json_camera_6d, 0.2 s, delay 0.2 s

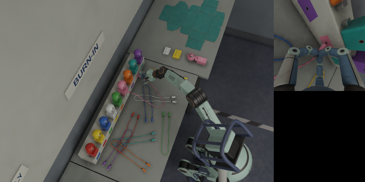R 39 -111 2138, -64 8 76, 1 -99 11, 1, tips 0 -10 133, 5 3 130, -8 6 133. Base. Camera 1868, -4 -47 -88
{"arm": {"position": [0.039, -0.111, 2.138], "rotation": [-0.766, -0.075, -0.639, 0.005, -0.994, 0.111], "gripper": 0.001, "thumb": [0.000, -0.010, 0.133], "index": [0.005, 0.003, 0.130], "middle": [-0.008, 0.006, 0.133]}, "base": [0.000, 0.000, 0.000]}

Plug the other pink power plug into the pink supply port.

{"arm": {"position": [0.031, -0.114, 2.138], "rotation": [-0.765, -0.076, -0.640, 0.007, -0.994, 0.110], "gripper": 0.000, "thumb": [0.000, -0.002, 0.128], "index": [-0.001, 0.000, 0.126], "middle": [0.001, -0.001, 0.125]}, "base": [0.000, 0.000, 0.000]}
